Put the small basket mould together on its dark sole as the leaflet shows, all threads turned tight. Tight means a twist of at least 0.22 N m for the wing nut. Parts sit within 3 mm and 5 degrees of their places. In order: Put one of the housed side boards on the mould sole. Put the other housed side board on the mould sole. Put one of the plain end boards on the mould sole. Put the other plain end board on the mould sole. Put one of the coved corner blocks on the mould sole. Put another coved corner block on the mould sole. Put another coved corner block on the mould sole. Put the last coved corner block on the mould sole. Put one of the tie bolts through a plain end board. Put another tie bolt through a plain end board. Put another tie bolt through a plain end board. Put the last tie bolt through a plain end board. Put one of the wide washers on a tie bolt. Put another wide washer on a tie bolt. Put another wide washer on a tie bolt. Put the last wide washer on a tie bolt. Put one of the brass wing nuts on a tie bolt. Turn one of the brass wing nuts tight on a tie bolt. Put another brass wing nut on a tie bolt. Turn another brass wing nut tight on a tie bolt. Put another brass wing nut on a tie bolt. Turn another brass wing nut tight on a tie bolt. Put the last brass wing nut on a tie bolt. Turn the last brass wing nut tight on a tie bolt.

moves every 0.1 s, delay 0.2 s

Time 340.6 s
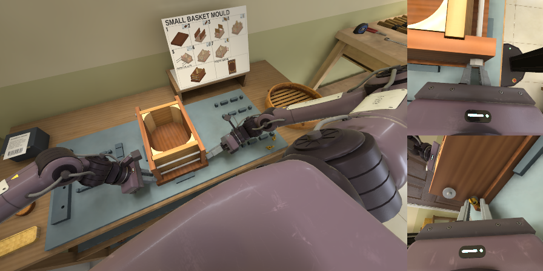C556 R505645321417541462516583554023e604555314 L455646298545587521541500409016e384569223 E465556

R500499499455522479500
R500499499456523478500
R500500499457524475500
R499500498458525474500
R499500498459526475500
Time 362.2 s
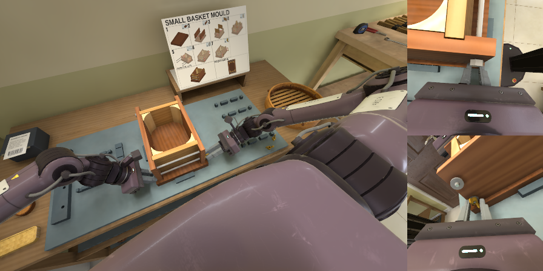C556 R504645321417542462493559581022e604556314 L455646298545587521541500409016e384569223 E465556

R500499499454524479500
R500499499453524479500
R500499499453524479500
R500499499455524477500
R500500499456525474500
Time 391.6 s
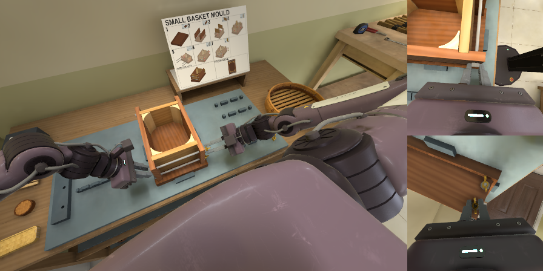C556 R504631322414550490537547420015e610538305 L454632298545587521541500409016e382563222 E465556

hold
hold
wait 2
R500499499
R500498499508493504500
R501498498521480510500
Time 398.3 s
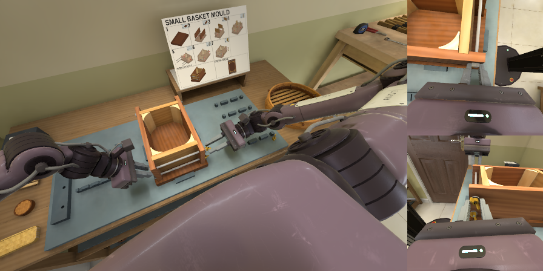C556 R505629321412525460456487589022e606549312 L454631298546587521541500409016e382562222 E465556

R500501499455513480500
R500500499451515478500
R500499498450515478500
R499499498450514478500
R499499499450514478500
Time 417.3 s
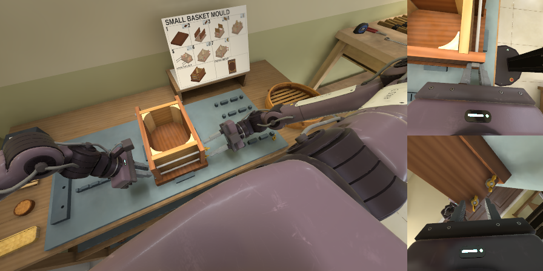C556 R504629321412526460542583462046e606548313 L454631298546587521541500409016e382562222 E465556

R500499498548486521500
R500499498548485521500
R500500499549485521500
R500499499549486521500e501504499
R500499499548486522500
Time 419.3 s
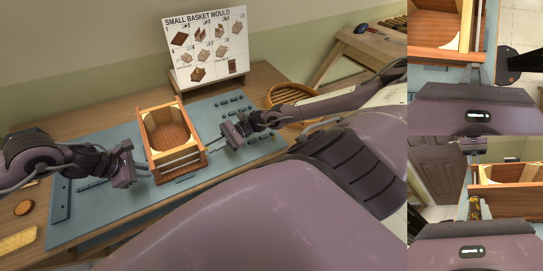C556 R504629321412526460458498591022e606548313 L454631298546587521541500409016e382562222 E465556

R500500499454514479500
R500500498452514478500
R500499498452514479500
R500499498452515479500
R499499499452515478500
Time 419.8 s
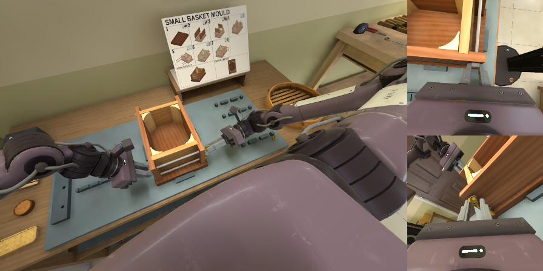C556 R504630321412526460494577564022e606548313 L454631298546587521541500409016e382562222 E465556

R499499499452514478500
R500499499452514479500
R500499499452515479500
R500500499451515478500
R500500499451514478500
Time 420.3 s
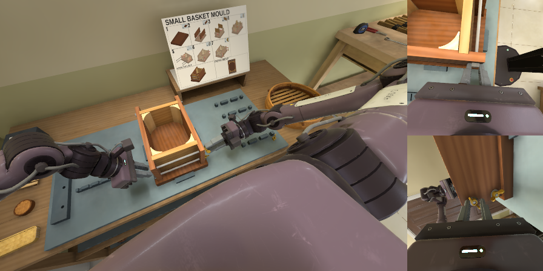C556 R504629321412526460537590476022e606548312 L454631299545587521541500409016e382562222 E465556

R500500499452514479500
R500500499452515478500
R500500499452514478500
R500500498459512481500
R500500498493502497500
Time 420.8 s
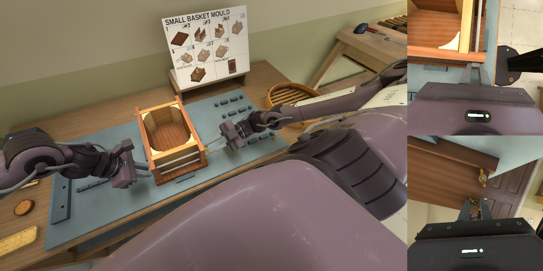C556 R504630321412526460544514411022e606549312 L454631298546587521541500409016e382562222 E465556

R500499498530491513524
R500498499547486521500
R500498499550485522500
R500499499550486522500
R500499499550486522500
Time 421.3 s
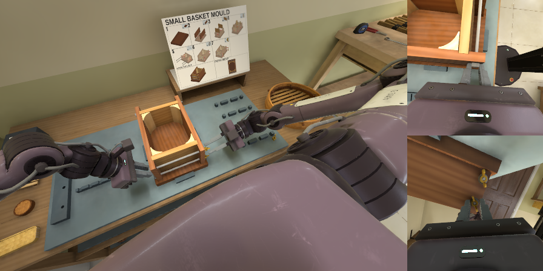C556 R504629321412526460548558434030e606548312 L454631298546587521541500409016e382562222 E465556

R500498498550485522500
R499498498550485522500
R500499498549485522500
R500500499549485522500
R500500499550486522500
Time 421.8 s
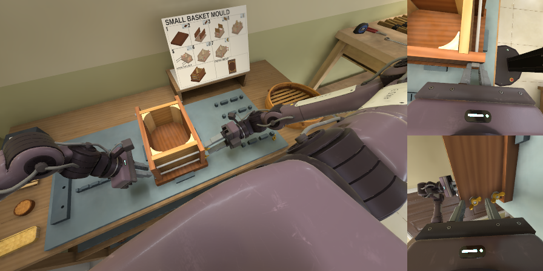C556 R504629321412526460518596523046e606548313 L454631298546587521541500409016e382562222 E465556

R500499499550486522500
R500499499550485522500
R500500498550485522500
R499499499550485522500
R500499499546486520476
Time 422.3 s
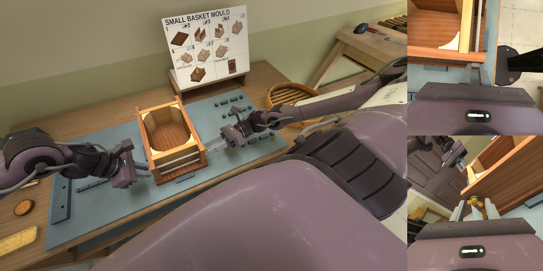C556 R504629321412526460470534589046e606548313 L454631298546587521541500409016e382562222 E465556

R500499498528492512500
R500499499510497505500
hold
hold
hold
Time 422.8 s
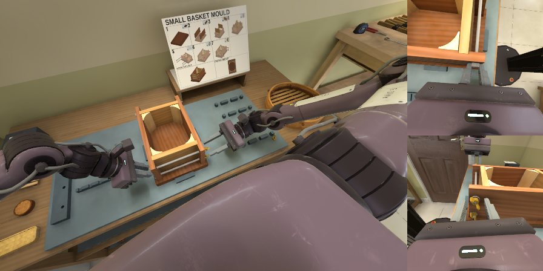C556 R504629321412526460456486588028e605548313 L454631298546587521541500409016e382562222 E465556

R500499498497501498500
R500500498479507490500
R500501499460512482500
R499500499452514479500
R500500498451515478500
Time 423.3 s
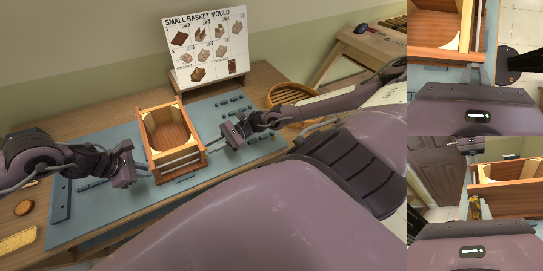C556 R504630321412526460465520591022e605548313 L454631298546587521541500409016e382562222 E465556

R500499498451515478497
R500499499450515478509
R500499499450515478500
R499499499451515478500
R500499499451515478500
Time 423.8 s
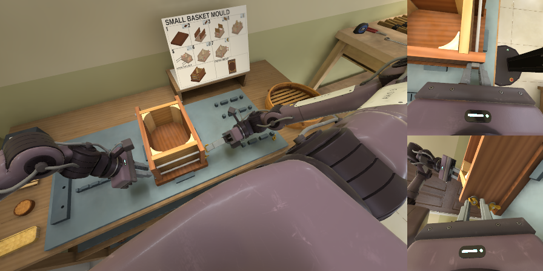C556 R504630321412526460511592537020e606548313 L454631299545587521541500409016e382562222 E465556

R500499499450515478500
R500500499450514478500
R500500499450514478500
R500500499451515478500
R500500498451515477500
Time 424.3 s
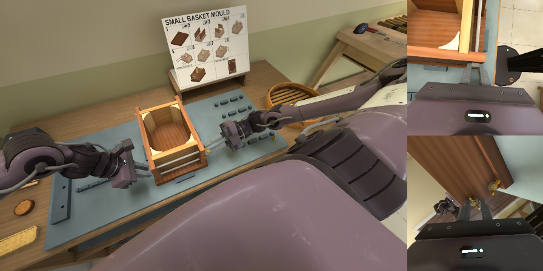C556 R504629321412526460546569444022e606548313 L454631299546587521541500409016e382562222 E465556

R500500498450515477500
R500500499453514479500
R500500499471509487500
hold
hold
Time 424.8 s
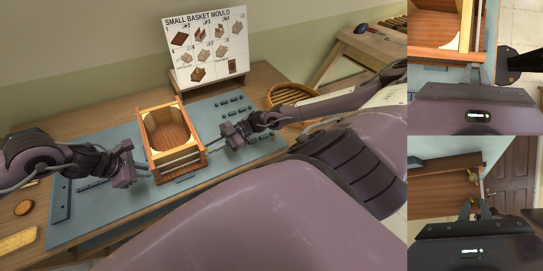C556 R504630321412526460538488408022e606548313 L454631298546587521541500409016e382562222 E465556

hold
hold
R500499498503499502525
R500499498520494509500
R500499498538488517500
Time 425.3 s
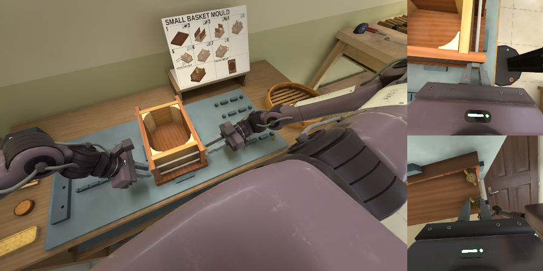C556 R504630321412526460538489408021e606548313 L454631298546587521541500409016e382562222 E465556

R500498498546486520500
R500498499548486521500
R500499499548485522500
R500499498548485522500
R499498498548486521500
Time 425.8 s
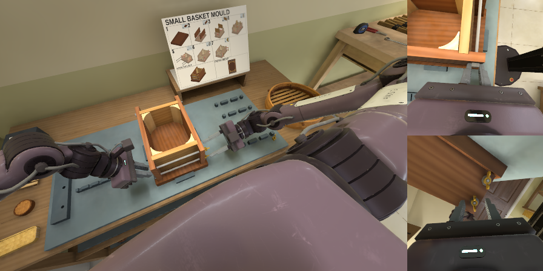C556 R504629321412526459546570446046e606548313 L454631298545587521541500409016e382562222 E465556

R500499499548486521500
R500499499548486522500
R500499499548486522500
R500499498548486521500
R500499498548486521500
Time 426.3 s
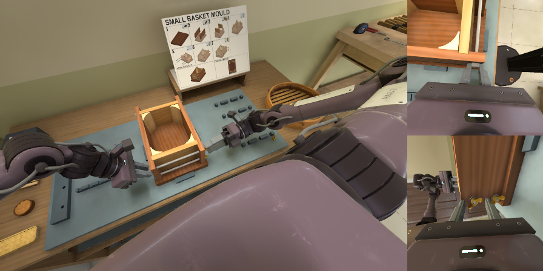C556 R504629321412526459511593535046e605548313 L454631298546587521541500409016e382562222 E465556

R500499499548486522500
R500500499547486522500
R500500499547486521500
R500499498545487520475
R500499498528491513500
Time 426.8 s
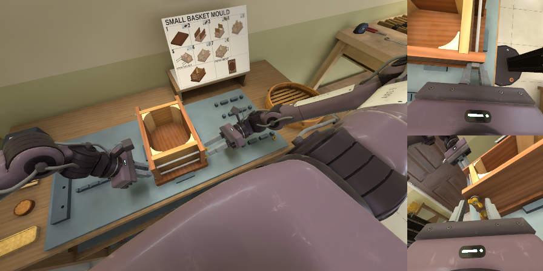C556 R504629321412526460466526590046e605547313 L454631298546587521541500409016e382562222 E465556

R500499499510497504500
hold
R500499498500500500500
hold
R500500499496501498500
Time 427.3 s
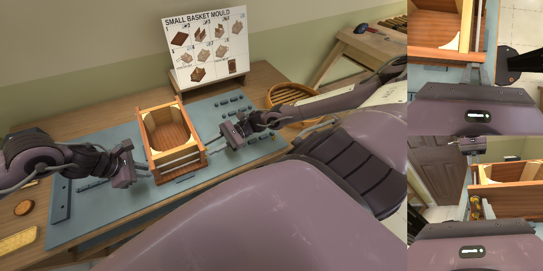C556 R504629321412526460458498591021e605547314 L454631298546587521541500409016e382562222 E465556

R500500499480506491500
R499500499462511483500
R500501498454514479500
R500500498453514478500
R500499498452514478500
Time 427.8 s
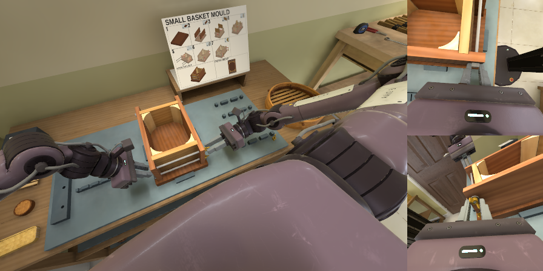C556 R504630321412526460476549584022e605548313 L454631298546587521541500409016e382562222 E465556

R500499499452514479500
R500499499453514479500
R500499499453514478500
R500499499452514478500
R499499499452514478500
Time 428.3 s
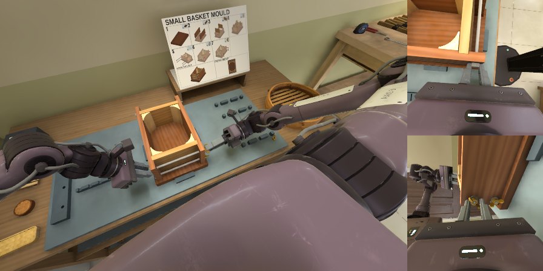C556 R504630321412526459523597512022e605548313 L454631298546587521541500409016e382562222 E465556

R499500499453514478500
R500500499453514478500
R500500498452514478500
R500500498452515478500
R501501499452515478500
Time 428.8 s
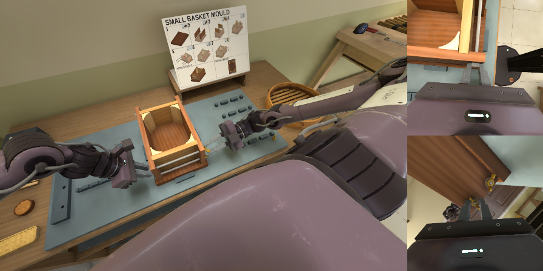C556 R504629321413526459548551429022e606548313 L454631299546587521541500409016e382562222 E465556

R501500499459512481500
R500499498494501497500
R500499498531491514524
R500499498547486521500
R500498499550485522500
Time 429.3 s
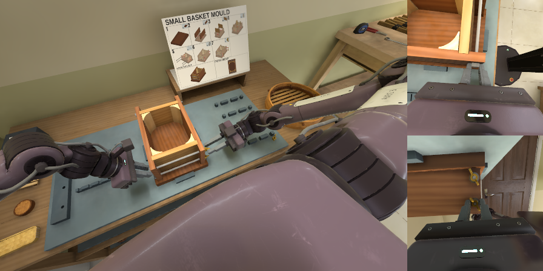C556 R504630320412526459546521414021e606548313 L454631298546587521541500409016e382562222 E465556

R500498499550485523500
R500498498550485523500
R500499499551486523500
R500499499551486523500
R500499498550485523500
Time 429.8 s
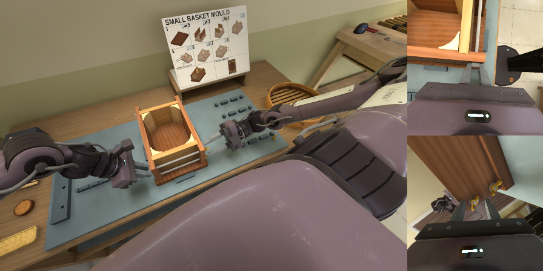C556 R504629321412526459534593486046e605548313 L454631298546587521541500409016e382562222 E465556

R500499499550485522500
R500500499550486522500
R499499498550485523500
R499499498550485523500
R500500499550485522500
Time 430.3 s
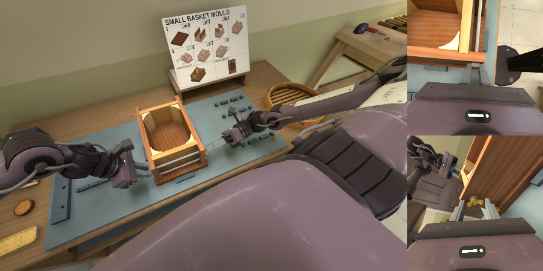C556 R504629320412526459486567573046e605547314 L454631298546587521541500409016e382562222 E465556

R500499499550485522500
R500499499547486521474
R500499498529492514500
R500499499510497505500
hold
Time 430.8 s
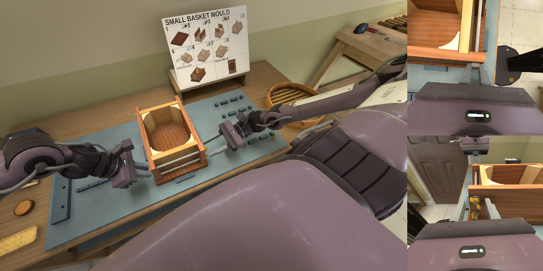C556 R504629320412526459455485588043e605547314 L454631298546587521541500409016e382562222 E465556

hold
hold
R500499498499501499500
R500500498490503495500
R499501498482505492500
R499501498487504494500
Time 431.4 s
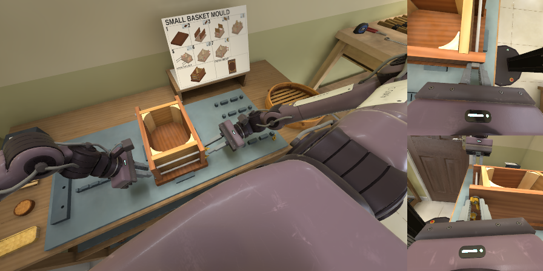C556 R504629320412526459455486588020e605547314 L454631298546587521541500409016e382562222 E465556

R500500498
hold
R500499498500500500500
hold
R500499499498500499500
R500499499490503495500
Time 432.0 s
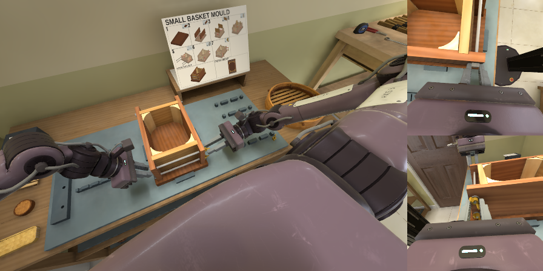C556 R504630320412526459459503591020e605548314 L454631298546587521541500409016e382562222 E465556

R500500498481506491500
R500500498476507489497
R500499498475507489500
R500499498475508489496
R500499499475508489509
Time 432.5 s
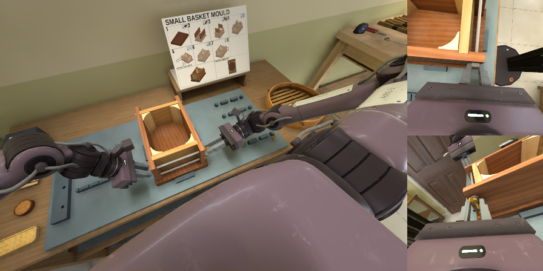C556 R504630320412526459471540587020e605548314 L455631298546587521541500409016e382562222 E465556

R500499499475507489500
R500499499476507488500
R500499499476507488500
R500499499475507489500
R500499498475508489500
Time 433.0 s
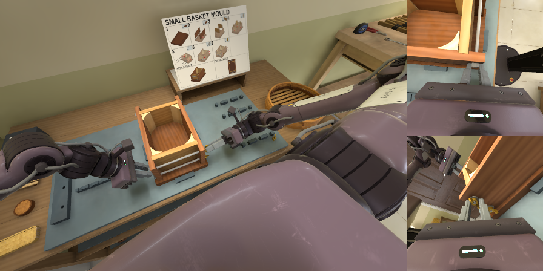C556 R504630320412526459496579561019e605548314 L454631298546586521541500409016e382562222 E465556

R500499498475508489500
R500499498475507489500
R499499499475507488500
R499499499475507488500
R499500499476507489500
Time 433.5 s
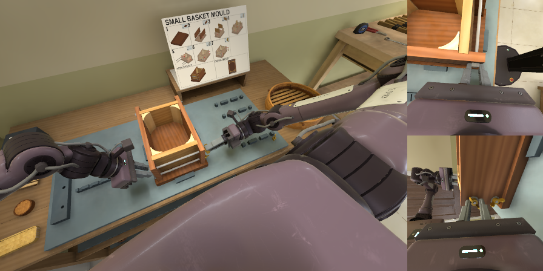C556 R504630320412526459521596516020e605548314 L454631298546587521541500409016e382562222 E465556

R500500498476508489500
R500500498475508488500
R500500499475507488500
R500500499475507489500
R500500499475508489500
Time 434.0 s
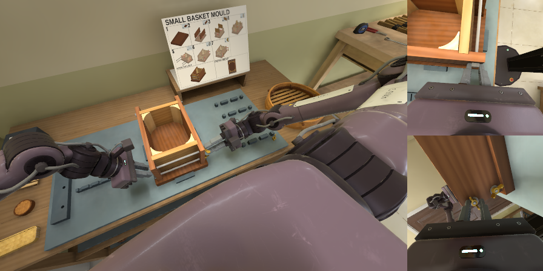C556 R503630320412526459540586468020e605548313 L454631299546587521541500409016e382562222 E465556

R500500499476508488500
R500500499476507488500
R500500499475507488500
R500500499475507488500
R500501498475508488500
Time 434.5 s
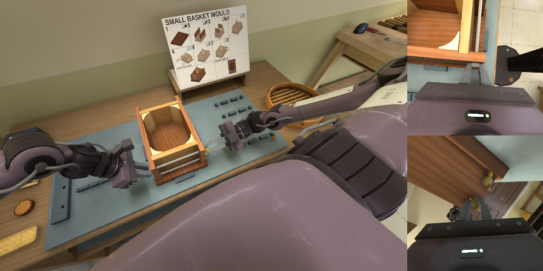C556 R503629320412526459548551428020e605548313 L454631299546587521541500409016e382562222 E465556

R500501498475508488500
R500500498475507488500
R500500498474507488500
R500500498476507489500
R500500498486504492500
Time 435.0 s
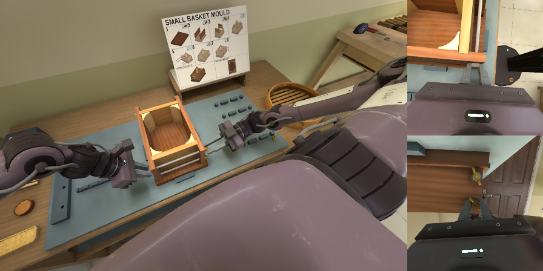C556 R503629320412525459542501409021e605549313 L454631298546587521541500409016e382562222 E465556

R500500498495501496500
hold
hold
R500500498498501499500
R500500498494502497500
R500500498493501496500
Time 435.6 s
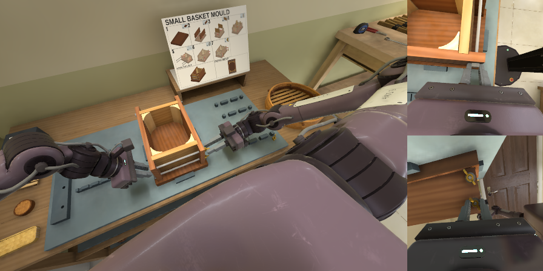C556 R503630320412526460538487409021e605548313 L454631298546587521541500409016e382562222 E465556

R500500498496500497497
hold
hold
hold
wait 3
R500500498500500499525
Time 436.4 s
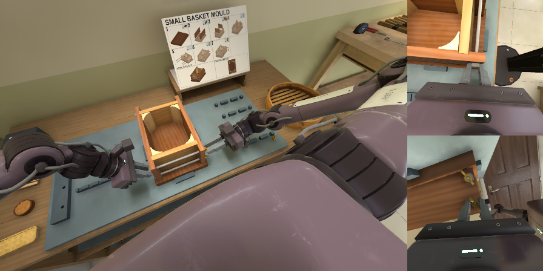C556 R503630320412526460536480409021e605548313 L454631298546587521541500409016e382562222 E465556

hold
hold
hold
hold
hold
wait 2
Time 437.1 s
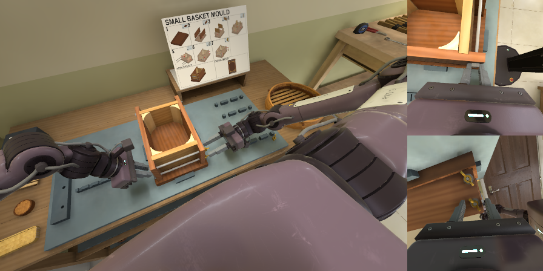C556 R503630320412526460536480409046e605548313 L454631298546587521541500409016e382562222 E465556

R500499499510497505500
R500499499528492513500
R500499499541488519500
R500498499546487520500
R500498499546487520500
R501499499546486520500
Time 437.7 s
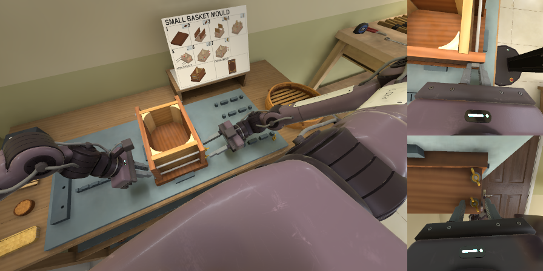C556 R503630320412526459547529416046e605548313 L454631298546587521541500409016e382562222 E465556

R501499499546486521500
R501499499545487521500
R500499499545487520500
R500499499545487520500
R500499498545487520500
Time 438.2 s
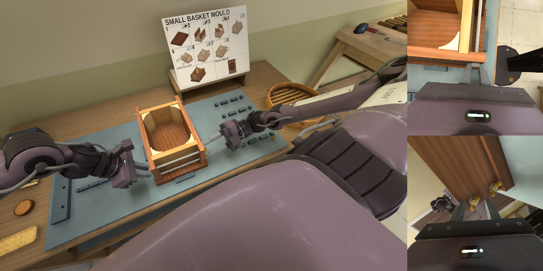C556 R504629320412526460534593484046e605547313 L454631298546587521541500409016e382562222 E465556

R500499498545487520500
R499499499546486521500
R499500499546486521500
R500500498545487520500
R500499498545487520500e502502498
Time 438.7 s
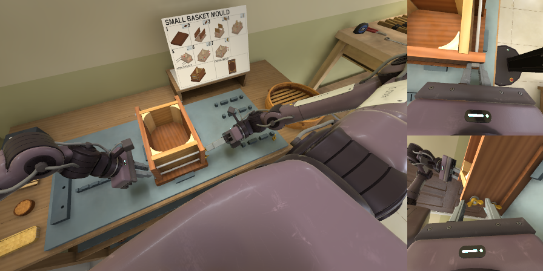C556 R504629321412526459491574566046e605547314 L454631298546587521541500409016e382562222 E465556

R500499498545487520500
R499499499545487521500
R500500498535489516473
R500499499517495507500
hold
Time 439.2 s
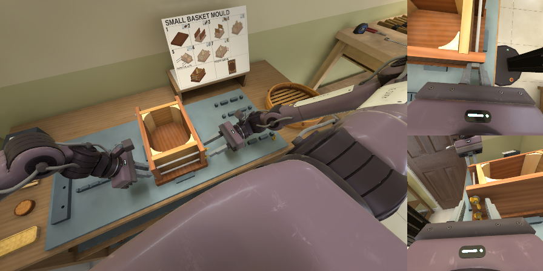C556 R504630320412526460457493590046e605548314 L454632298546587521541500409016e382563222 E465556

R500499498500500500500
hold
hold
hold
hold
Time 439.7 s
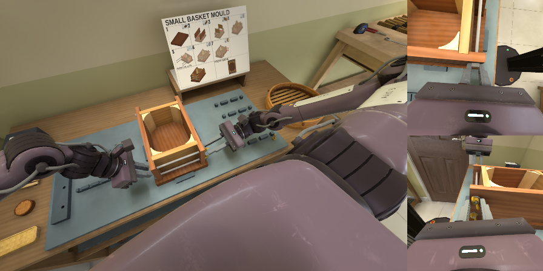C556 R504630320412526460455484588019e605548314 L454632298546587521541500409016e382563222 E465556

R499500499495501498500
R499501499485504493500
R499500499484505492500
R499499498492503496500
R500499498498501499500
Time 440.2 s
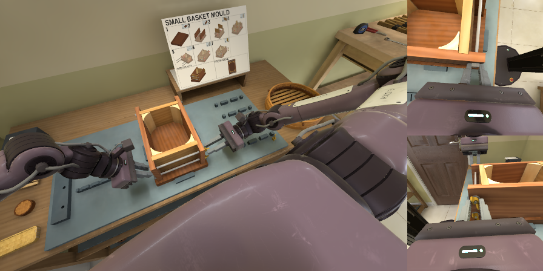C556 R503630320412526459458503591019e605548314 L454632298546587521541500409016e382563222 E465556

hold
hold
R500500499495501498500
R500500499485504493500
R500499498477507489500
R500499497475508488500
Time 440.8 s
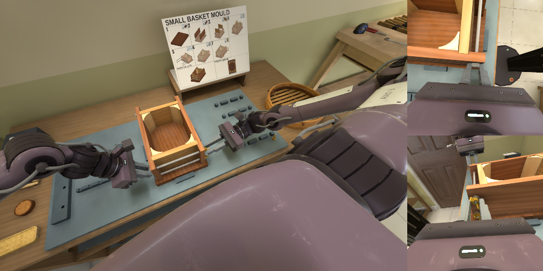C556 R503630320412526459461511591020e605549314 L454632298546587521541500409016e382563222 E465556

R500499497475507489500
R500499498475507489497
R500499498478506490500
R500499498484504492506
R501499498489502494500
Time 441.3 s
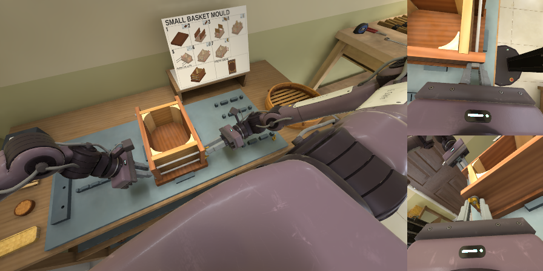C556 R503630320412525460480557580022e605549313 L454632298546587521541500409016e382563222 E465556

R500499499504499502500
hold
R500499499502500501508
R500499499499500499490
R500499499500500500490
